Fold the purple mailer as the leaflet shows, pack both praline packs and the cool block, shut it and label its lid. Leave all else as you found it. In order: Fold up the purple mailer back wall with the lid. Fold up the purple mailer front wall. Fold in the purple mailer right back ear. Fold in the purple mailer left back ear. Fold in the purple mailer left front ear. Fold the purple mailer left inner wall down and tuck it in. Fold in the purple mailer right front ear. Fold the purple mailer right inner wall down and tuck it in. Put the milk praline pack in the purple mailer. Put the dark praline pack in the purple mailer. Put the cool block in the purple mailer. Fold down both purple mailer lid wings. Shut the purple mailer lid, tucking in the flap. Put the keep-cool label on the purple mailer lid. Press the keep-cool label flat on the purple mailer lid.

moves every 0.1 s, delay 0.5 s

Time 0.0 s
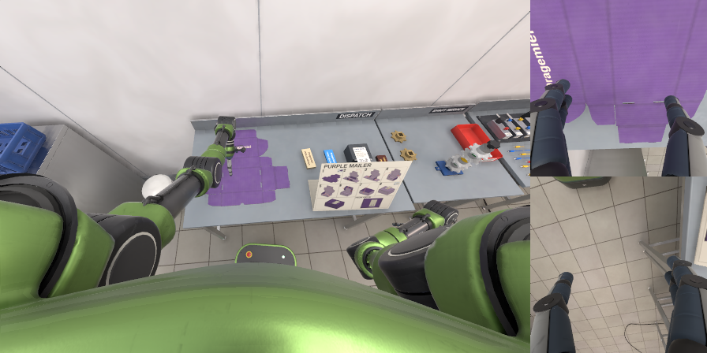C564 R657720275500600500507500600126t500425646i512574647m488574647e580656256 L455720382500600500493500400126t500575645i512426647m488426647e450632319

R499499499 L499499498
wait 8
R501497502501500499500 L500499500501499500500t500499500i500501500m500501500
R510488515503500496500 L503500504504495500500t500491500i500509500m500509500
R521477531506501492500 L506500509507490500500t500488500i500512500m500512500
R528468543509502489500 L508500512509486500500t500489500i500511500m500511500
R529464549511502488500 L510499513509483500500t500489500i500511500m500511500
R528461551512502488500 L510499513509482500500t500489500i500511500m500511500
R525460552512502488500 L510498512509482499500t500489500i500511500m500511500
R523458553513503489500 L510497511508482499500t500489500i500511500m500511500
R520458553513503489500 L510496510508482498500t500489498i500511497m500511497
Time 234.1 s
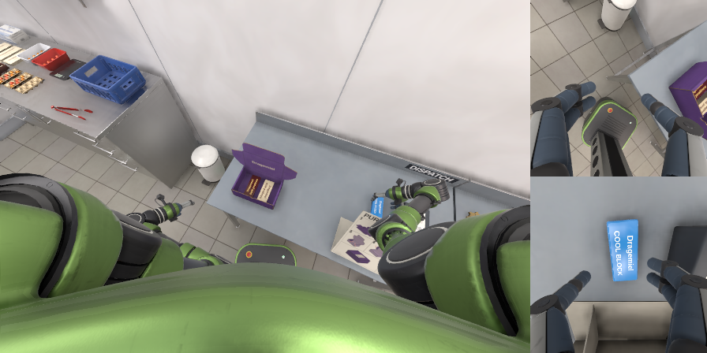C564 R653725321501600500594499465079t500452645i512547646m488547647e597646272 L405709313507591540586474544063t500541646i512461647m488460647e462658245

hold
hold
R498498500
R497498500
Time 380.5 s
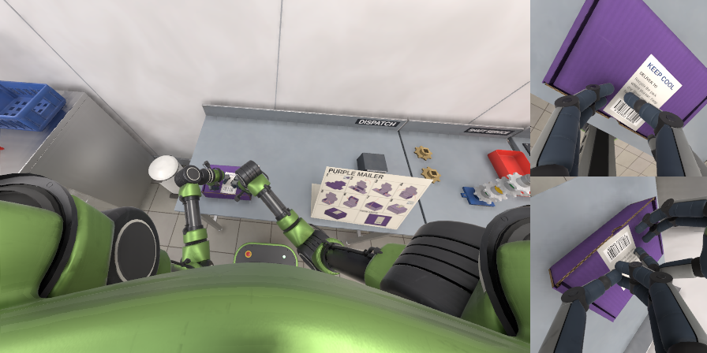C564 R468699337445577534434436540000t500493643i512506645m488506645e542658261 L446705342501599517590491543020t500516645i512485646m488473651e448659241

R524489498503500505500 L517515493
R524489498503500505500t500495500i500505500m500505500 L508517496
R525489498503501505500
R524488498504501505500t500495501i500505500m500505500 L500503498
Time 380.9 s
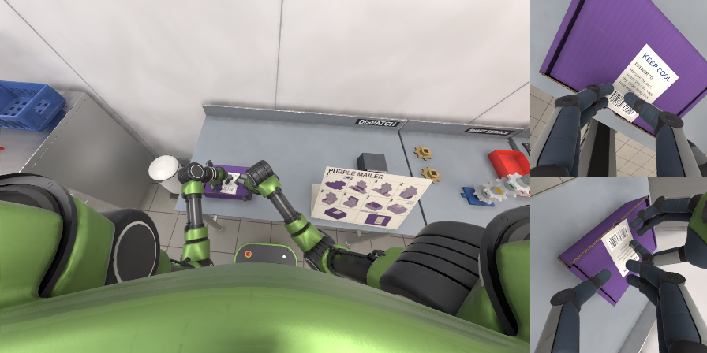C564 R475695337441573536438431538022t500480645i512519647m488519647e547659256 L451704340501600510590495543016t500516645i512485646m488481648e448660242

R524489498504501505500i500503500 L500495498
R524489499503501505500t500495501i500505500m500505500 L501491504t500502501
R524489498503501505500t500497500 L502491516t500502501
R524488497503500505500t500495500i500506500m500505500 L503498521t500501500
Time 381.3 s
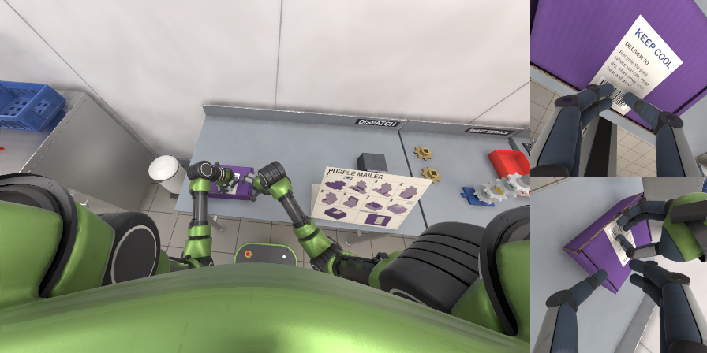C564 R483691336438568539442427536031t500475645i512524647m488523647e552660251 L456707338500600500590500543013t500515645i512485646m488484646e446660245

R524488497504500505500i500504500m500504500 L502509516
R520491498503500504500 L501513507
R513494498
L500503499t500501501
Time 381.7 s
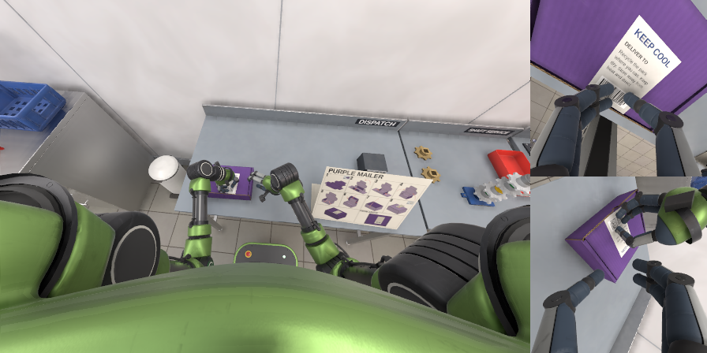C564 R491687336434563542447422534041t500470646i512528647m488528647e556660245 L456706339500600500590500543014t500516645i512485646m488485646e446660245

L500495499
L501491508i500500501
L503491525t500501501
L504497531
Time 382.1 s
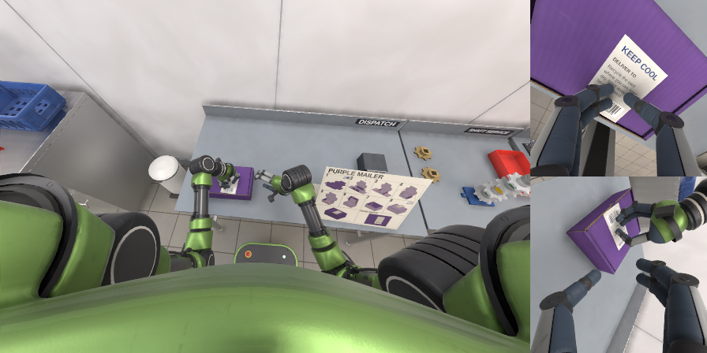C564 R498684336431558544451418531049t500466646i512533647m488532647e558660240 L457707344500600500590500543013t500515645i512485646m488485646e445660251

L503508524
L502512511
L501510503
L500503500
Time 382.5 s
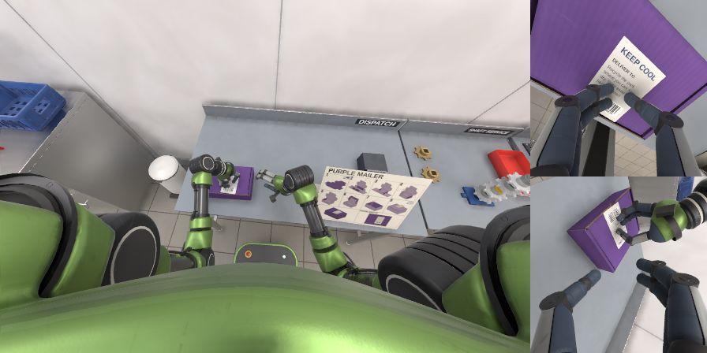C564 R499683335431557544451418531049t500466646i512533647m488533647e558660239 L457706345500600500590500543014t500516646i512485647m488485646e446660251

L499495500
L500491506
L502491517
L503498520
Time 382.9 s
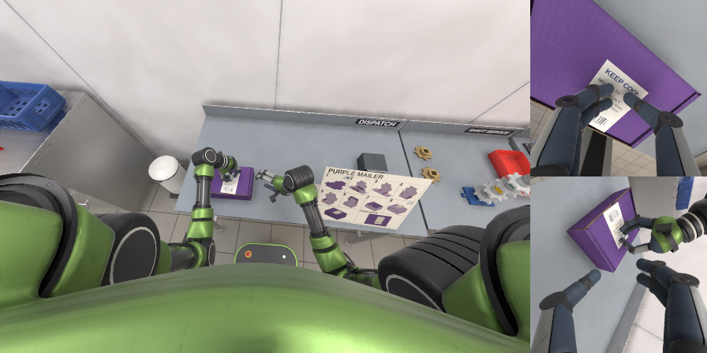C564 R498683335431557544452418531049t500466646i512533647m488533647e558660239 L458707353500600500590500543013t500515645i512485647m488485646e445660259

L503508514
L502513506
L501510501
L500503500t500501500
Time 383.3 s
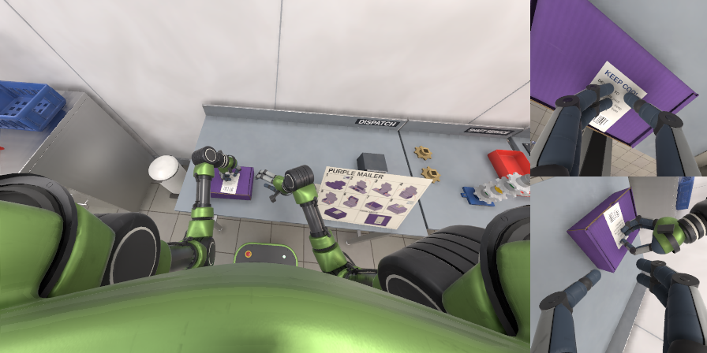C564 R499684335431557544451418531049t500466646i512533647m488533647e558660239 L458706354500600500590500543014t500516646i512485647m488485646e445660260

L500495500
L500491500
L500491500
R500499499
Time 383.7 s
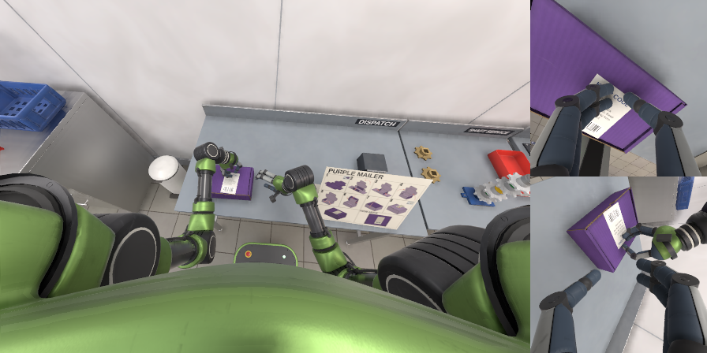C564 R498683335431557544451418531049t500466646i512533647m488533647e558660239 L459707359500600500590500543013t500515645i512485647m488485646e445660265

hold
hold
hold
L500485499t500502500i500498499m500498500
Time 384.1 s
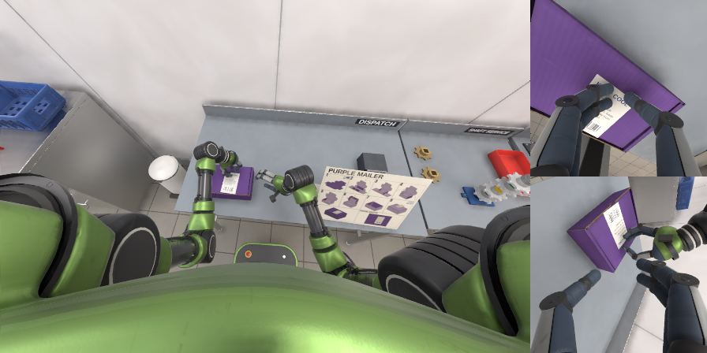C564 R499684335431558544451418531049t500466646i512533647m488533647e558660238 L459705359500600500590500543014t500516645i512485647m488485646e445659265

L498472499t500504500i500496499m500496500
L490467499t500505500i500495500m500495500
L479472499
L471478499t500504500i500495500m500496500
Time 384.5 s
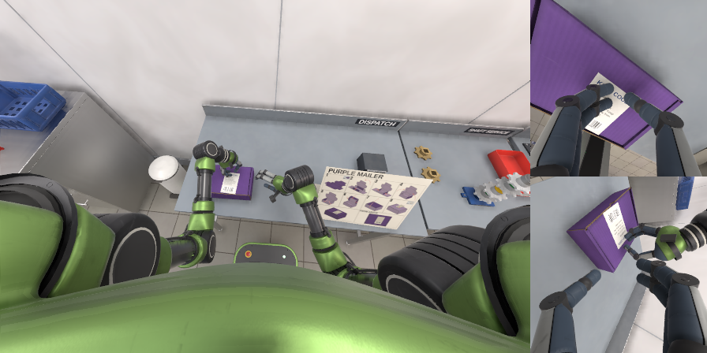C564 R498683335431557544451418531049t500466646i512533647m488533647e558660239 L459704359500600500590500543014t500516645i512485647m488485646e445659266

L467480499t500504500i500495500m500496500
L467481499t500505500i500495500m500495500
L467481499i500496500
L467482499t500505500i500495500m500495500
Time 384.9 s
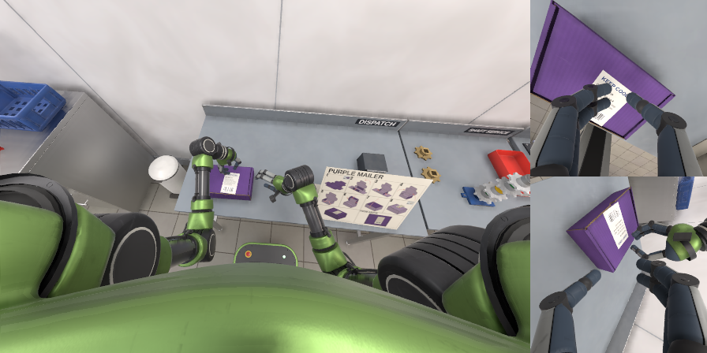C564 R498683335431557544451418531049t500466646i512533647m488533647e558660238 L458697359500600500590500543022t500520645i512481646m488481646e445659266

L467482499m500496500
L467482499t500505500i500495500m500495500
L467481499m500496500
L466481498t500505500i500495500m500495500
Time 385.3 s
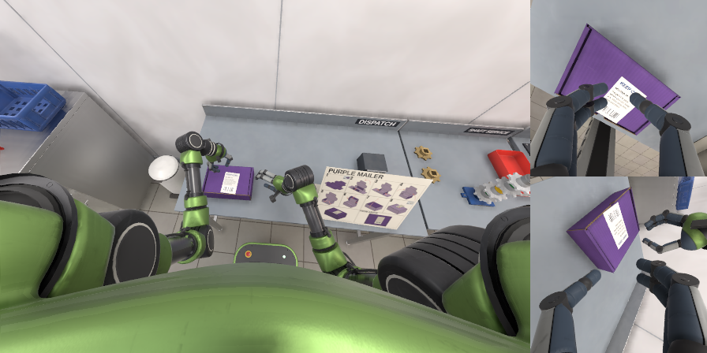C564 R499683335431557544451418531049t500466646i512533647m488533647e558660239 L447691359500600500590500543032t500525645i512476647m488476646e444659269

L468482499
L477487498
hold
L496497499
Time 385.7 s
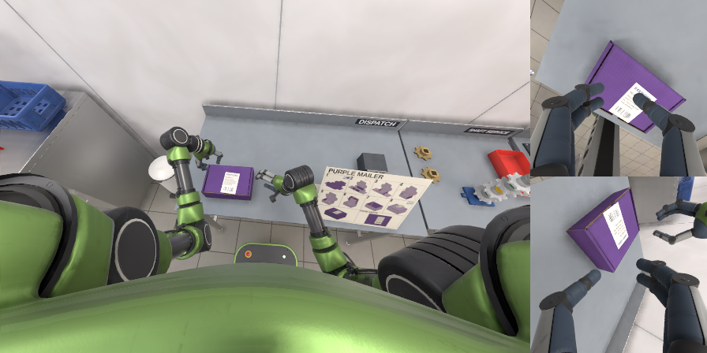C564 R498683335431557544451418531049t500466646i512533647m488533647e558660239 L436685359500600500590500543042t500530645i512471647m488471647e441658272

hold
hold
hold
hold
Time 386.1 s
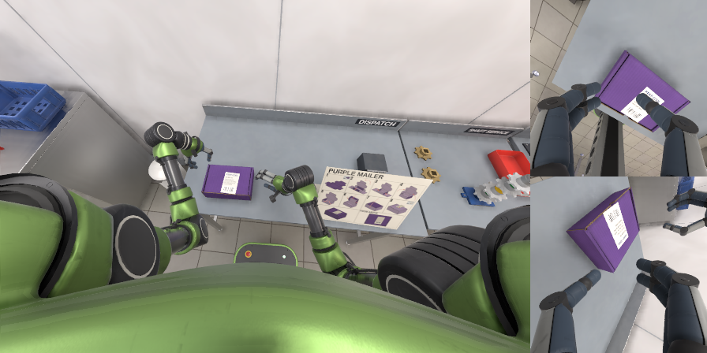C564 R499683335431557544451418531049t500466646i512533647m488533647e558660238 L427680359500600500590500543049t500534645i512467647m488468647e438657276

hold
hold
hold
hold
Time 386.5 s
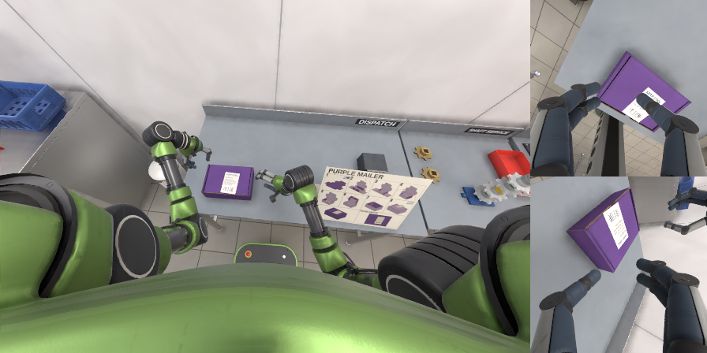C564 R498683335431557544451418531049t500466646i512533647m488533647e558660239 L426679359500600500590500543049t500534645i512467647m488467646e437657276

hold
hold
hold
hold
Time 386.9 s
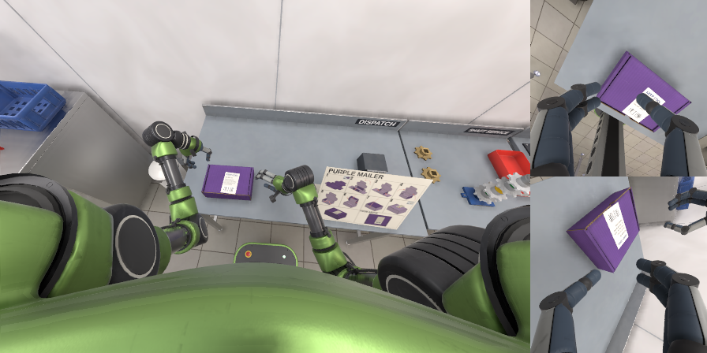C564 R499683335431557544451418531049t500466646i512533647m488533647e558660238 L426680359500600500590500543049t500534645i512467647m488467646e437657276

done
